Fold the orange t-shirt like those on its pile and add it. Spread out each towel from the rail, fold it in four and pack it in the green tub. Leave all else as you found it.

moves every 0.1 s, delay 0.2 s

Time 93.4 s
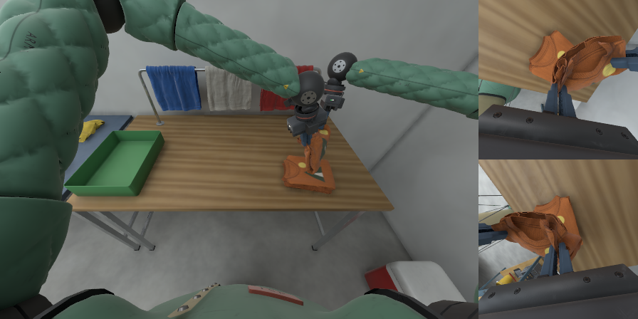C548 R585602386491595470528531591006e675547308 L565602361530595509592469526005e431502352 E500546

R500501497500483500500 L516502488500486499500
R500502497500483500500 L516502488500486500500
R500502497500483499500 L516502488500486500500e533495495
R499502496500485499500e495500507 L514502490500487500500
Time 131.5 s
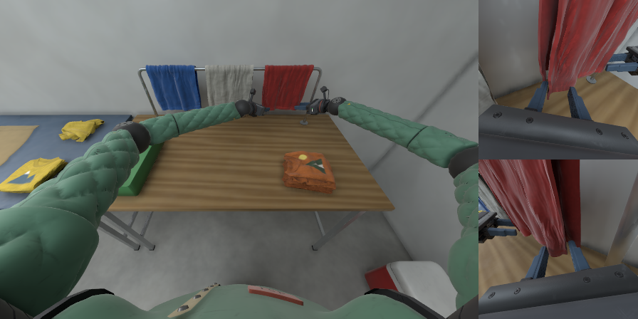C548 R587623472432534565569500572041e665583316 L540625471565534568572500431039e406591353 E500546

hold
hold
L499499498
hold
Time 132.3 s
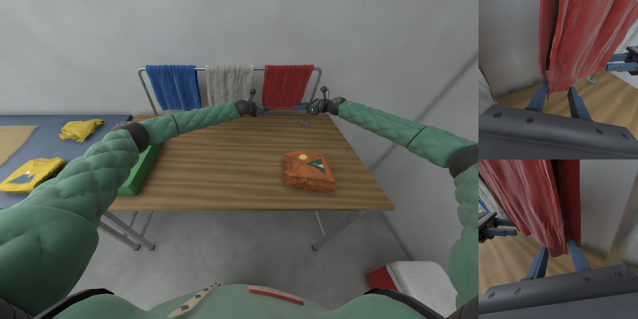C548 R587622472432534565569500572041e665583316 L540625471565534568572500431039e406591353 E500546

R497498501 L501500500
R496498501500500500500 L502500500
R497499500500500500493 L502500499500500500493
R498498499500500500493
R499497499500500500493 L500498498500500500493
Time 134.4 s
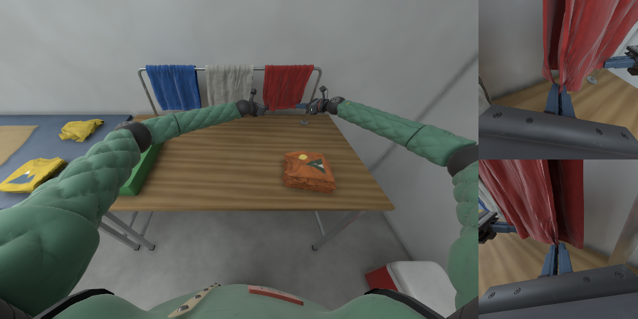C548 R586623472432535565569500573005e664582317 L541625472565534568572500431003e408591354 E500546

R499496480496500500500 L499494477495500500500e496491501
R500494474493500500500 L499491471494500500500e494487502
R500492471492500500500 L499489469493500500500e492486501
R500492471493500500500 L500488470492500500500e495486502
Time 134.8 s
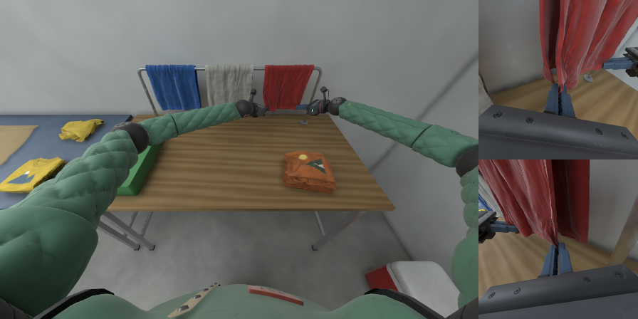C548 R586623467432537563569502572005e667579314 L541624466565537567572497431003e404591352 E500546

R499492473492500500500 L500487472491500500500
R499490474491500500500 L500486473491501500500
R500486474490500500500 L499484472490501500500
R500483473490499500500e505478495 L498482472490500500500
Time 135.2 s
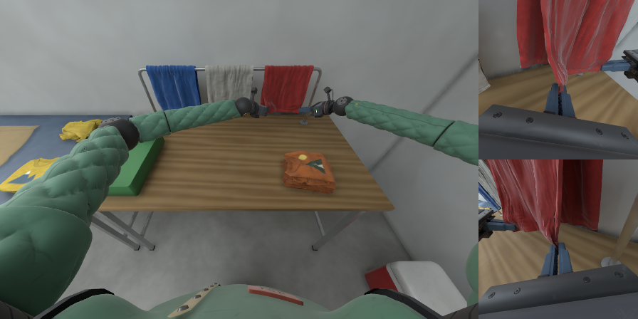C548 R586620456432544559569510571005e674570309 L541620455565544562573489432003e398586352 E500546

R501479473490499499500e504478495 L497479473490500500500e497480503
R500476474490500499500 L498478474491501500500e498479503
R501476477491500500500 L497479477491501500500e498482502
R501478480492500500500 L497481480492500500500e500486502
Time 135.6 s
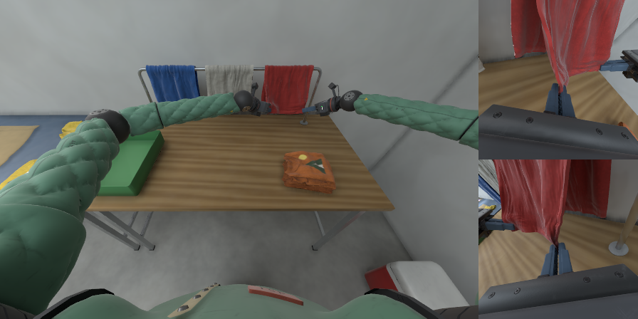C548 R587615446432551553569519570005e678559303 L541614444565551556573480434003e393578352 E500546

R501483485494500500500 L498484485494500500500e502491502
R500486489496500500500 L499487489496500500500e503494502
R499491493497499500500 L499492493497500499500e504497502
hold
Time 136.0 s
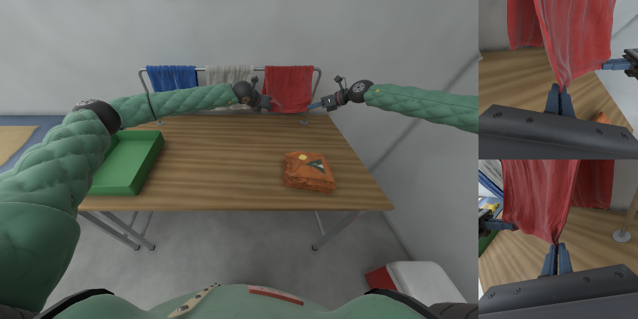C548 R588606437433558547570527567005e681552298 L540606435565558549572473437003e390571352 E500546

hold
hold
hold
hold
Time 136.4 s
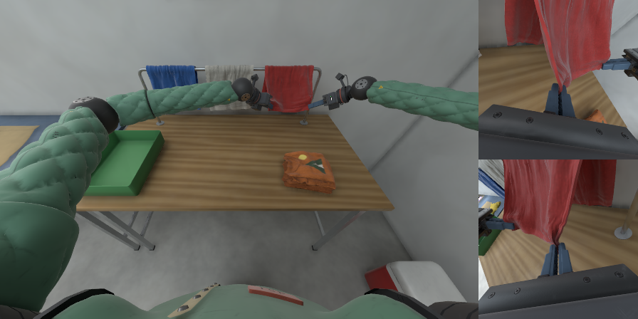C548 R588603435433560544569529566005e682551298 L540603433565559547572470438003e390569352 E500546

hold
L499498499
hold
L499498499
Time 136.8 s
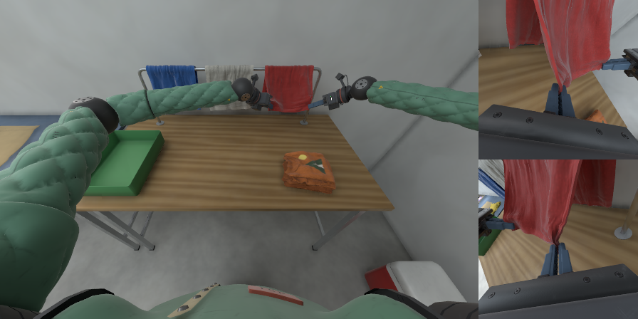C548 R588603435433559544569529566005e682551298 L540603433565559547572470438003e390569352 E500546

hold
hold
hold
hold
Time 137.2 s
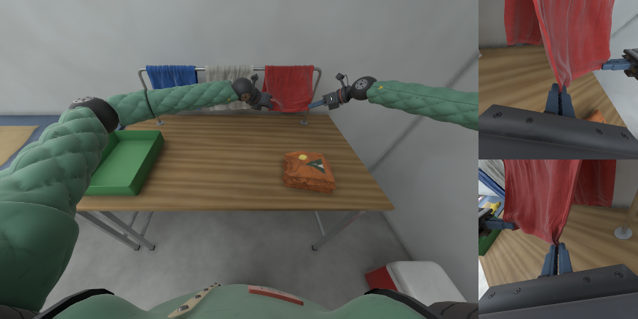C548 R588603435433559544569529566005e682551298 L540603433565559547572470438003e390569352 E500546

hold
hold
hold
hold
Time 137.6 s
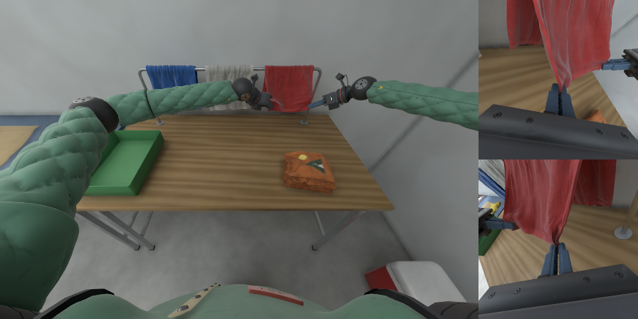C548 R588603435433559544569529566005e682551298 L540603433565559547572470438003e390569352 E500546

hold
hold
hold
hold
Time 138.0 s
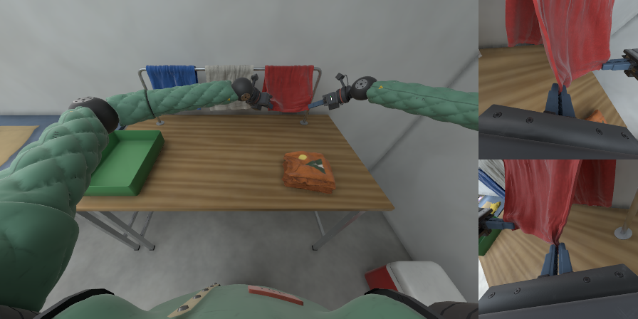C548 R588603435433559544569529566005e682551298 L540603433565559547572470438003e390569352 E500546

hold
hold
hold
hold
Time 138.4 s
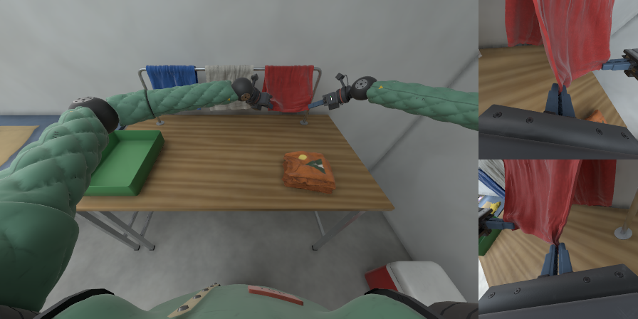C548 R588603435433559544569529566005e682551298 L540603433565559547572470438003e390569352 E500546

hold
hold
R499491493496501500500 L499491493496500500500
R499482488492501500500 L498483488492500500500
R499474482488500500500 L498474482488500500500
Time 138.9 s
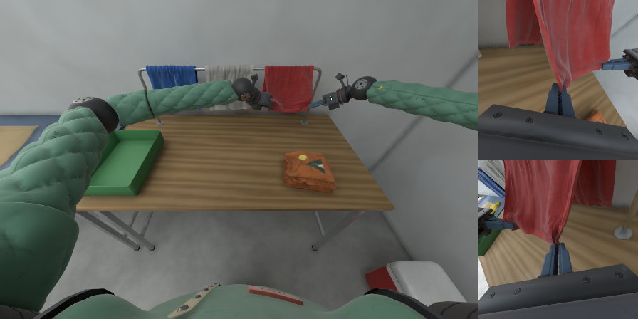C548 R588603435433559544569529566005e682551298 L540603433565559547572470438003e390569352 E500546

R500469479485499500500 L498470479485500500500
R500466479484500500500 L498467479484500500500
R500465480483500500500 L499466480483500500500
R499467482483500500500e492485512 L499468482484501500500e509487505
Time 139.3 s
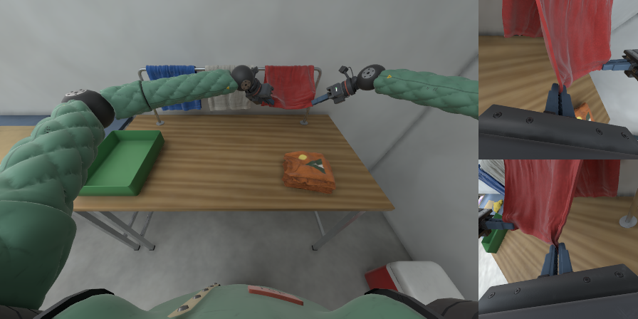C548 R588594428433566534569539560005e682546296 L540594427565566537572460444003e389563352 E500546

R499466484483500500500e490482514 L498465484484501499500
R499464486484500499500 L498465486484500500500
R499463487485500499500 L499463487485500500500
R499463489487500500500 L499463488487500500500
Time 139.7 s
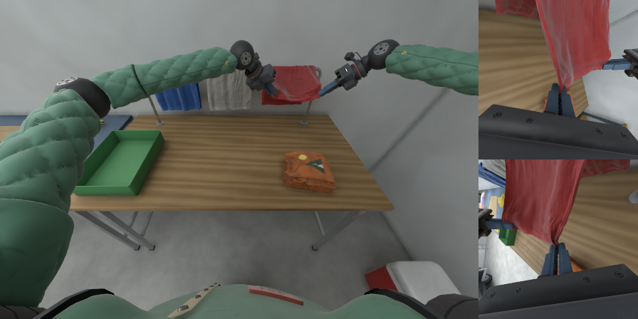C548 R589582422433572519570552550005e681539297 L540581420566572522572449453003e390555353 E500546

R499463490489500500500 L499463490488500500500
R499462491489500500500 L498462491489500500500
R499459491488500500500e486483517 L498460491489500499500
R499461492489500500500e486483516 L498461492489500499500
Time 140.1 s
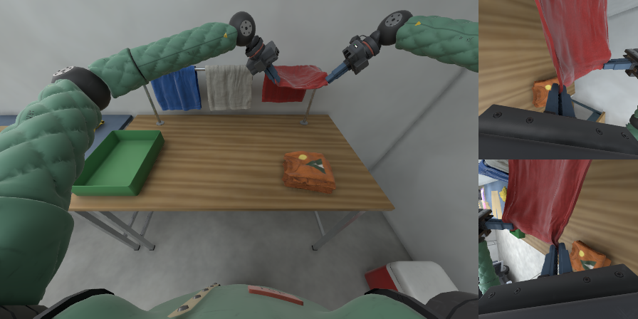C548 R589564416434575502571561536005e678532299 L540564415566575504572439467003e394549354 E500546

R498460492489500500500e485484517 L498460492489500500500
R499459492489500500500 L499460493489500500500
R499459493489500500500 L499459493489500500500
R499460494489500500500 L499461493490500500500
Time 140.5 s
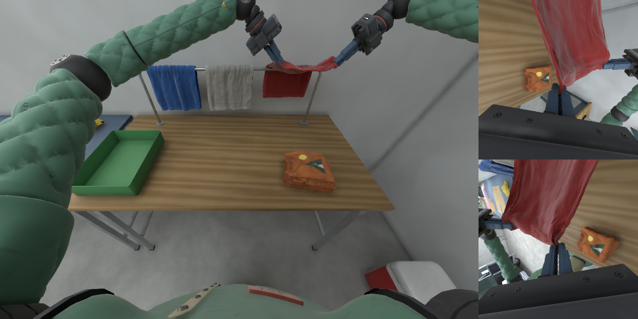C548 R589550413434575491571565527005e674524303 L539549412567574493571434476003e397542355 E500546

R498460494491500500500 L499460494491500500500
R498461494494500500500e485485514 L498460495494500500500
R499460494496500500500e486485511 L498461494496500500500
R499460494e486486512 L498460493498500499500
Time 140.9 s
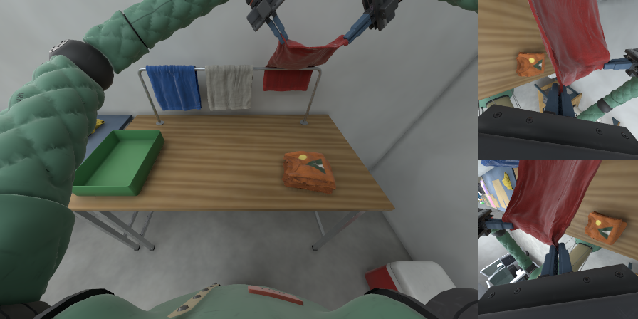C548 R589530411435572477571569515005e670518306 L539530409567572480571431488003e403535356 E500546

R499461494498500500500e485486513 L498461494498499499500
R498460495497500500500e484486513 L499460495498499500500
R498459495e483486514 L499460496498500500500
R498460495498500500500e483486513 L499459496498500500500
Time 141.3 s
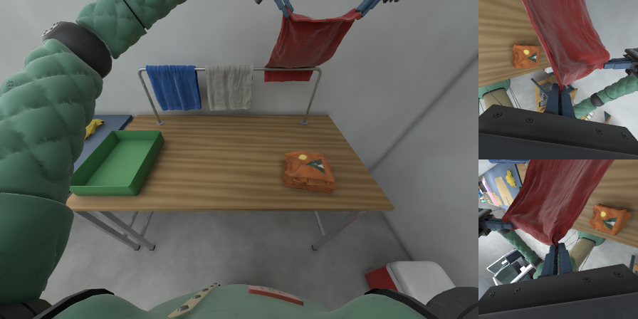C548 R590514409435571474571569512005e666511308 L539513407567570477571430492003e406526355 E500546

R498461495498500500500e482486514 L499461496498500500500
R498463496498500500500e482487514 L499463495498500500500
R498468497498500500500e482489514 L498469496
R498476497 L498476498499500499500
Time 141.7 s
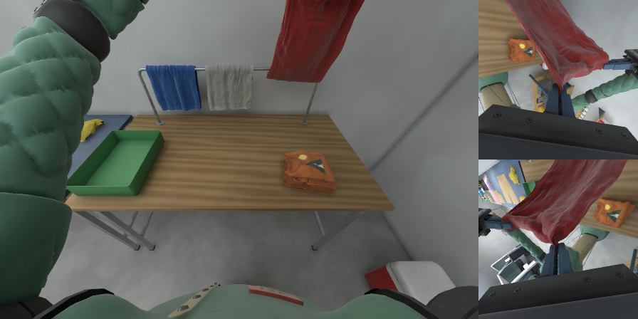C548 R590497407435570472571570510005e661504309 L539496406567570475571430494003e411517354 E500546

R498484498499500500500 L498484498
R498491499 L499491498
hold
R499498498 L499498499499499500500
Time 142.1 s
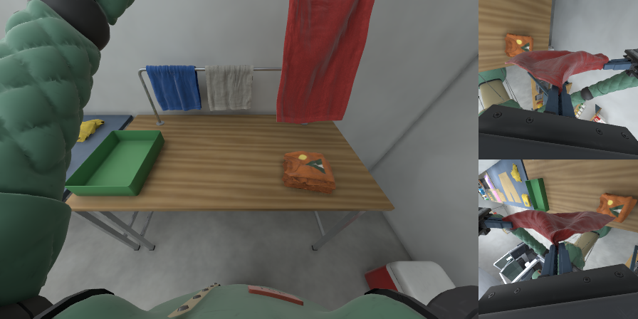C548 R590486407435570470571570509005e657499311 L539486406567569473571429495003e415511353 E500546

L499498498
L499498498500500500500
hold
hold
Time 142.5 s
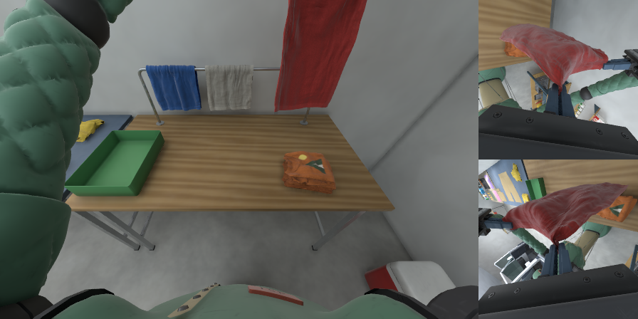C548 R590486407435570470571570508005e657499311 L539486406567569473571430496003e415511353 E500546

hold
R498499498
hold
R498498498
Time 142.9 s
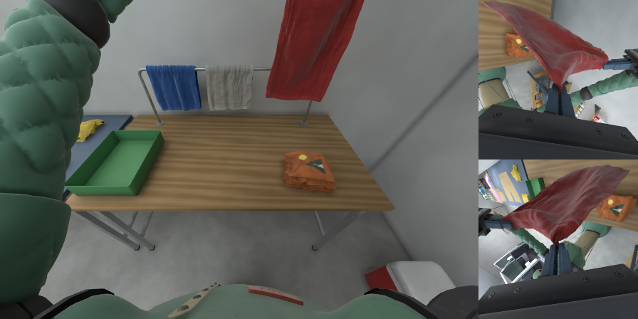C548 R590486407435570470571570508005e657499311 L539486406567569473571430495003e416511353 E500546

hold
hold
hold
hold
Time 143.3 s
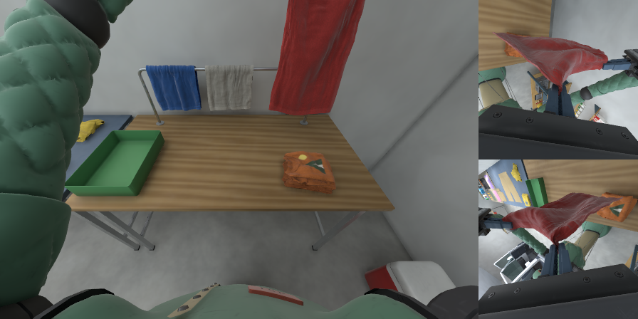C548 R589486407435570470571570508005e657499311 L539486406567569473571430495003e416511353 E500546

hold
hold
hold
hold
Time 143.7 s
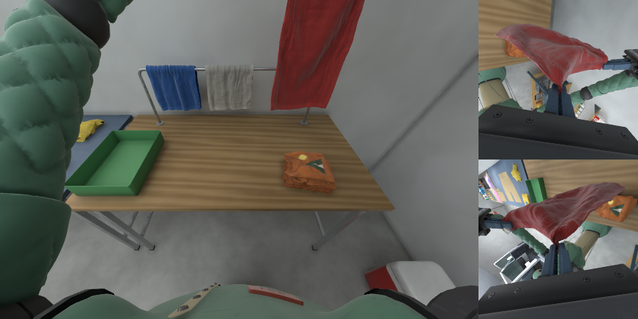C548 R589486407435570470571570508005e657499311 L539486406567569473571430495003e416511353 E500546

hold
hold
hold
hold
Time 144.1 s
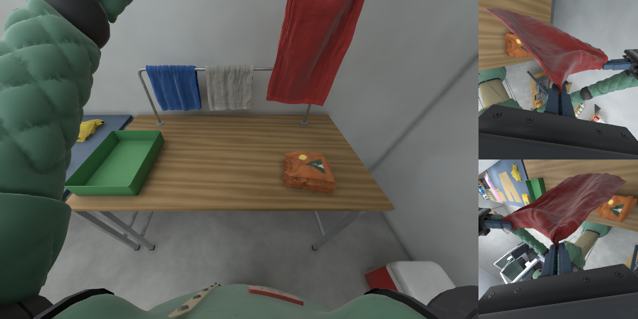C548 R589486407435570470571570508005e657499311 L539486406567569473571430495003e416511353 E500546

hold
hold
hold
hold
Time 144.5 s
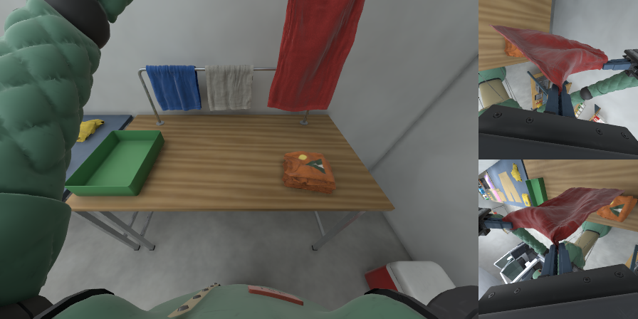C548 R589486407435570470571570508005e657499311 L539486406567569473571430495003e416511353 E500546

hold
hold
hold
hold
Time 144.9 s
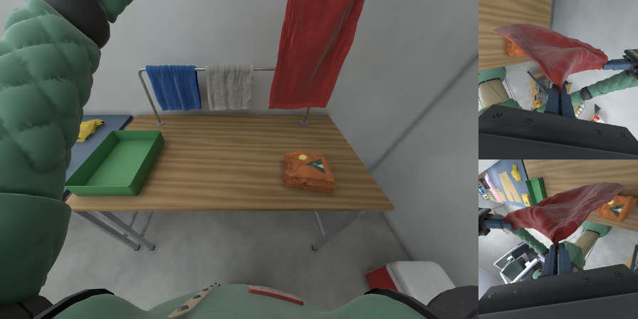C548 R589486407435570470571570508005e657499311 L539486406567569473571430495003e416511353 E500546

hold
hold
hold
hold
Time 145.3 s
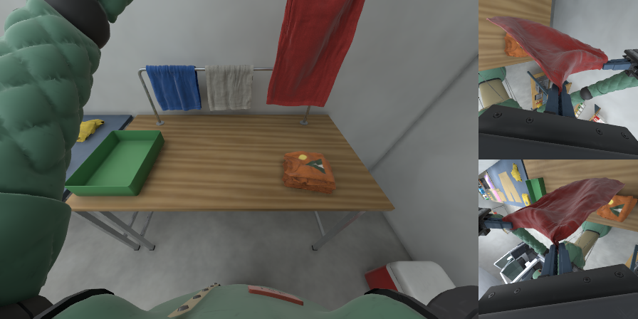C548 R589486407435570470571570508005e657499311 L539486406567569473571430495003e416511353 E500546

hold
hold
hold
hold
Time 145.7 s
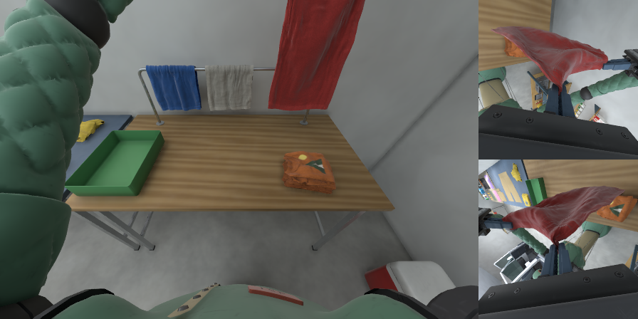C548 R589486407435570470571570508005e657499311 L539486406567569473571430495003e416511353 E500546

hold
hold
hold
hold
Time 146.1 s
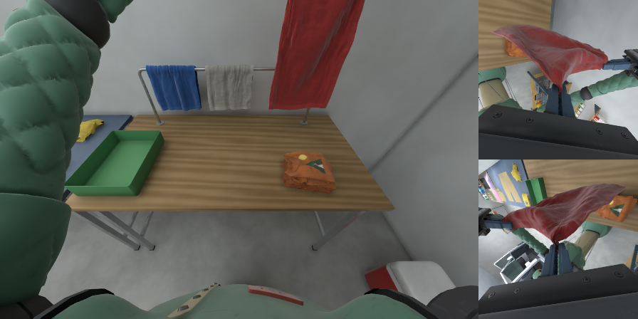C548 R589486407435570470571570508005e657499311 L539486406567569473571430495003e416511353 E500546

hold
hold
hold
hold
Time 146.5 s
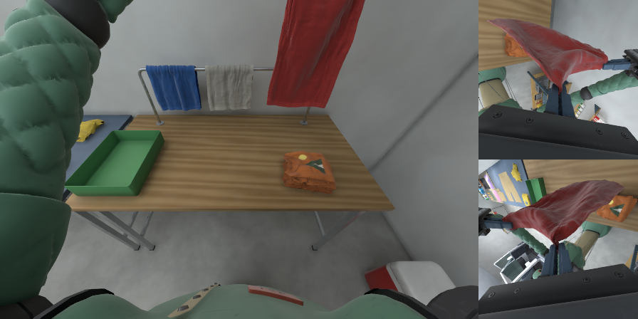C548 R589486407435570470571570508005e657499311 L539486406567569473571430495003e416511353 E500546

hold
hold
hold
hold
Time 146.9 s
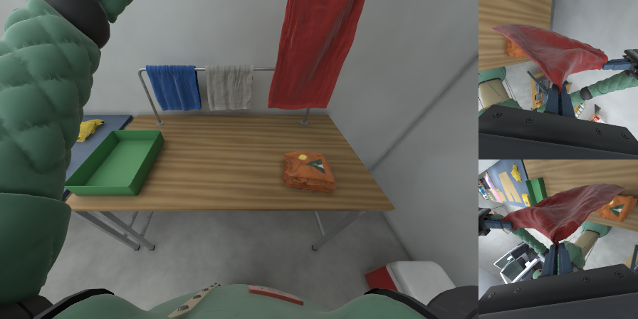C548 R589486407435570470571570508005e657499311 L539486406567569473571430495003e416511353 E500546

hold
hold
hold
hold
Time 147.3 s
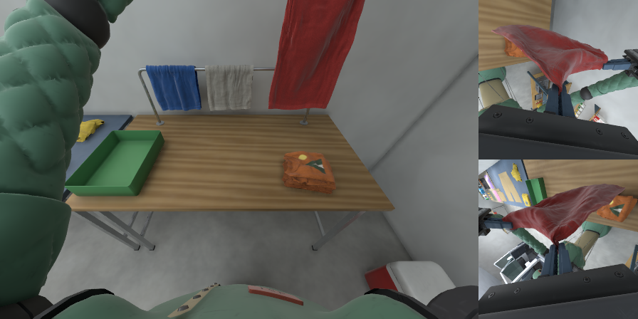C548 R589486407435570470571570508005e657499311 L539486406567569473571430495003e416511353 E500546

hold
hold
hold
hold
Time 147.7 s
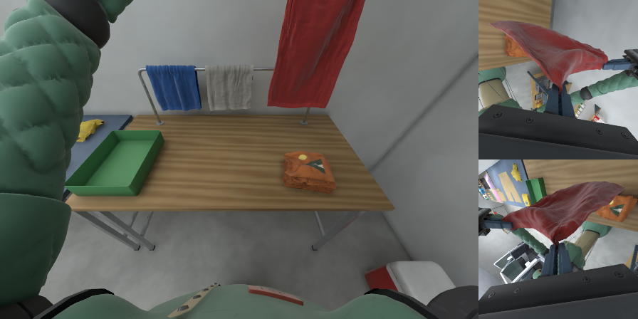C548 R589486407435570470571570508005e657499311 L539486406567569473571430495003e416511353 E500546

hold
hold
hold
hold
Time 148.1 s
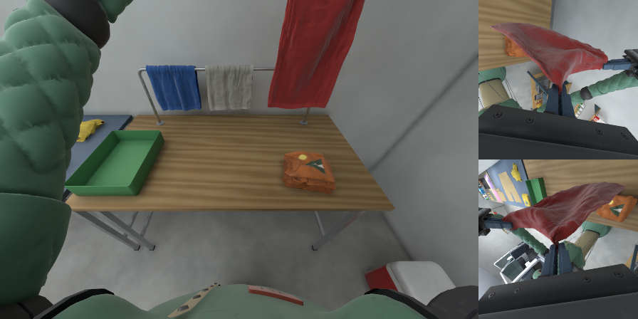C548 R589486407435570470571570508005e657499311 L539486406567569473571430495003e416511353 E500546

hold
hold
hold
hold
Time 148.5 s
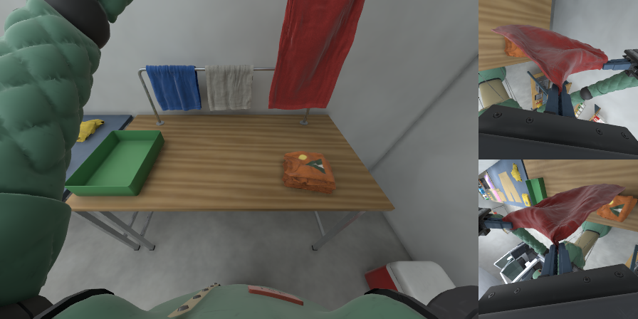C548 R589486407435570470571570508005e657499311 L539486406567569473571430495003e416511353 E500546

hold
hold
hold
hold
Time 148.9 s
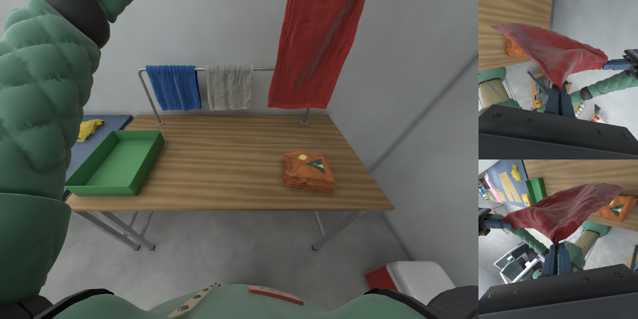C548 R589486407435570470571570508005e657499311 L539486406567569473571430495003e416511353 E500546

hold
hold
hold
hold
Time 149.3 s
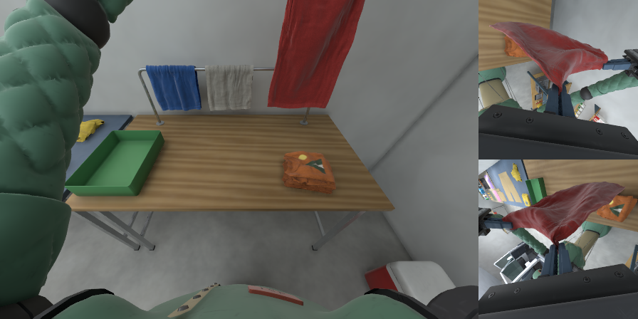C548 R589486407435570470571570508005e657499311 L539486406567569473571430495003e416511353 E500546

hold
hold
hold
hold
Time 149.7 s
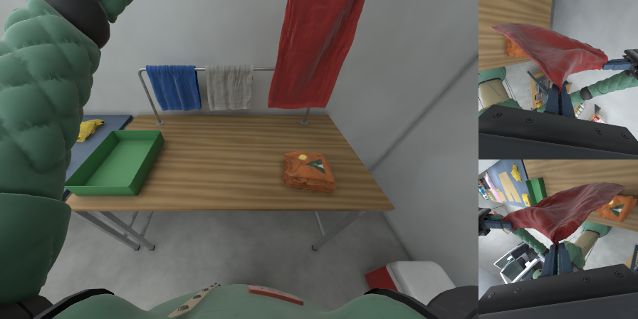C548 R589486407435570470571570508005e657499311 L539486406567569473571430495003e416511353 E500546

hold
hold
hold
hold
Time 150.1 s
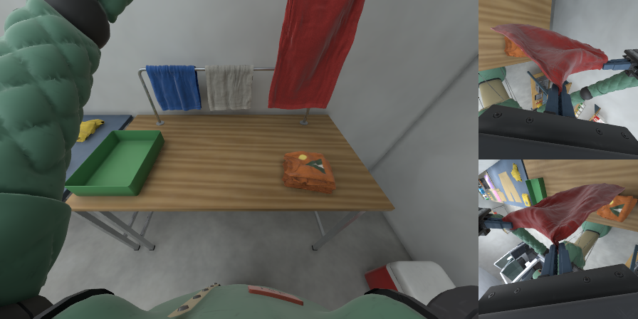C548 R589486407435570470571570508005e657499311 L539486406567569473571430495003e416511353 E500546

hold
hold
hold
hold
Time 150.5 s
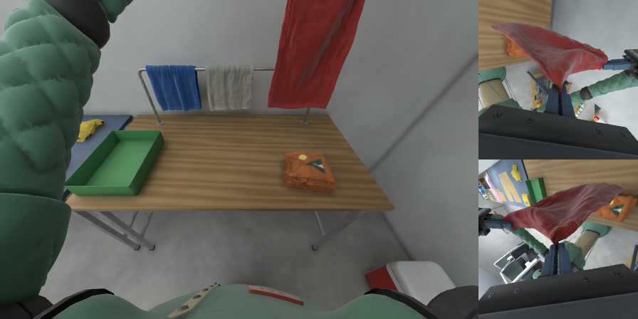C548 R589486407435570470571570508005e657499311 L539486406567569473571430495003e416511353 E500546

hold
hold
hold
R492501502 L491502502
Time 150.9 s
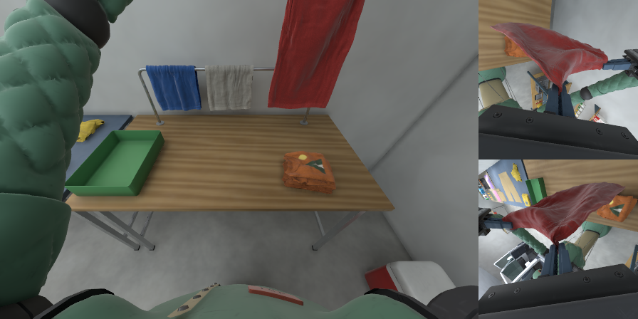C548 R589486407435570470571570508005e657499311 L539486406567569473571430495003e416511353 E500546

R485505506499500500500 L484505506
R477509511 L476509511499500500500
R472511514499501500500 L471511514
R470512514499501500500e480503523 L470512515499500500500
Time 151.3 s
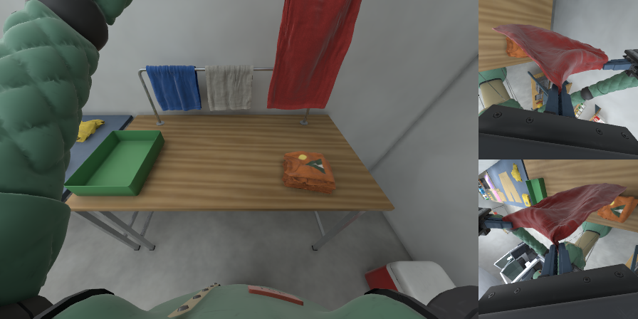C548 R586487408435570470571570508005e655499313 L536487407567569473571430496003e413512353 E500546

R471512514499500500500e478502523 L471512514498500500500
R472512513499500500500e477504524 L471512513
R472512513e477505525 L471512513499500500500
R471512513499500500500e476506525 L471512513
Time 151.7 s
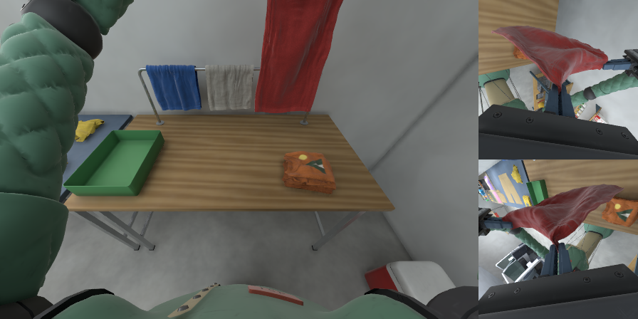C548 R575493415435569469571570507005e650499319 L524493414567569472571429497003e407517353 E500546

R472512514e474505526 L470512513499500500500
R471513514499501500500 L470512513
R471512513499501500500 L470512514499500500500
R471512513499500500500 L471512513499500500500
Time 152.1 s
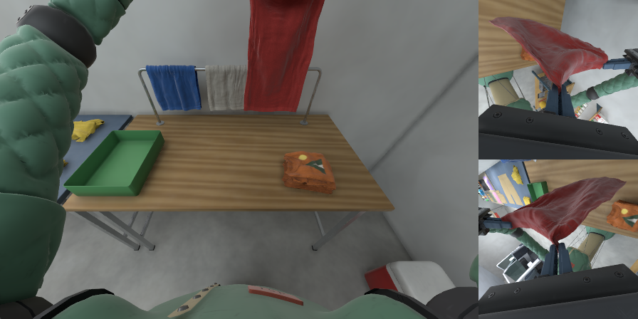C548 R563500421435569467571570506005e643500326 L512499420567568471571429498003e401522352 E500546

R471512513499500500500 L471512512499499500500
R469512513 L468512513
R468511513499501500500 L467511514499500500500
R467511514e464507525 L466512515
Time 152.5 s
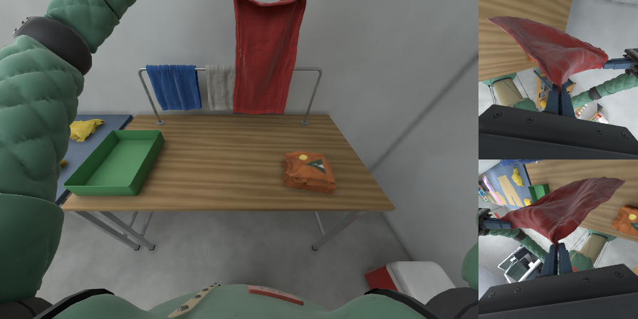C548 R550506428435568466571570505005e635501333 L499505426567568470571429499003e396526351 E500546

R464512515e460507527 L464512516
R463512516499500500500e458510526 L463512515
R464512515e457511527 L463512515499500500500
R466512514e458513525 L465512514
